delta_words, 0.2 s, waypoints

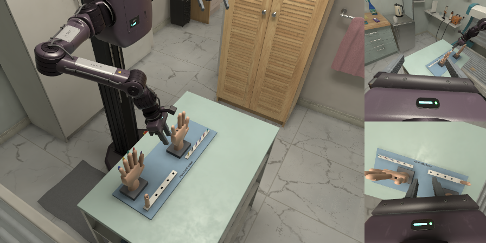R -64 881 774, 34 94 -6, -19 0 -98, 37. L 149 588 1316, 22 41 -89, -96 -5 -26, 110. Base. Camera 1107, 0 71 70, 100 0 0

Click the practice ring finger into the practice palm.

R left 9 down 18 near 40 cw 25 tipright 1 L right 0 B500500500
